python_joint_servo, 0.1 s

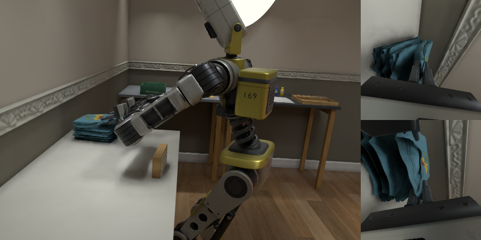R joints 65 29 -91 91 -6 -36 -5, 604 -11 878, 83 44 -33, 29 16 94, 8. L joints 48 23 -75 99 -18 -83 -5, 568 91 877, 93 18 -33, 33 6 94, 9. Torso joints 378. Base. Camera -293 1095 1255, 42 -87 -27, -89 -45 6
right.servo_j([1.138, 0.502, -1.594, 1.585, -0.112, -0.624, -0.096])
right.gripper.move(0.008)
left.servo_j([0.843, 0.402, -1.312, 1.735, -0.313, -1.440, -0.091])
left.gripper.move(0.009)
torso.move(0.378)
base.move(0.000, 0.000, 0.000)

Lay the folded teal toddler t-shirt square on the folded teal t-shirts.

right.servo_j([1.113, 0.506, -1.584, 1.588, -0.148, -0.623, -0.083])
right.gripper.move(0.004)
left.servo_j([0.832, 0.401, -1.322, 1.735, -0.332, -1.442, -0.080])
left.gripper.move(0.005)
